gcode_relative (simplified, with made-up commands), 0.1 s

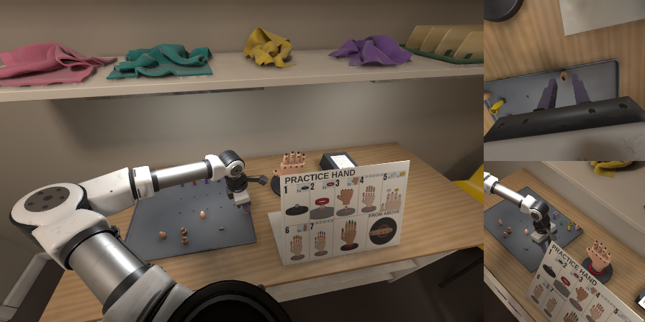R 626 -87 64, 1 -21 -98, -100 -4 0, 30. Base. Camera 252 -13 629, 73 -12 -67, -16 -99 0

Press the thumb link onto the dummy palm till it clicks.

G91 G1 X0.7 Y-1.0 Z-6.0
